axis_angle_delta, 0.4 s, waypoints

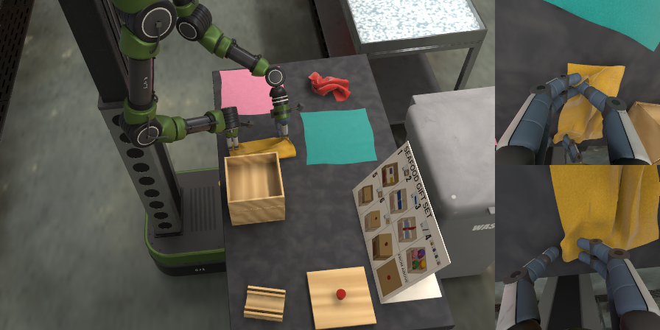R 239 -68 18, 0 -4 -100, 1 -100 4, 28, tips 0 -37 146, 12 8 146, -12 8 146. L 432 -60 40, 2 -12 -99, 15 -98 12, 0, tips 0 5 146, 12 -3 146, -12 -5 147. Base. Camera 300 -1272 1566, -1 58 -81, 99 -8 -7

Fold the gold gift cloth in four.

right position: 0.0 -0.2 -0.2; rotation: -0.99 0.13 0.01 0.5; gripper: 1.8; thumb: 0.0 1.0 -0.2; index: 0.0 0.0 0.0; middle: 0.0 0.0 0.0
left position: 0.0 0.0 0.0; gripper: 0.1; thumb: 0.0 -1.5 -0.8; index: 0.0 1.1 -0.5; middle: 0.0 1.2 -0.5
base: 0.0 0.0 0.0
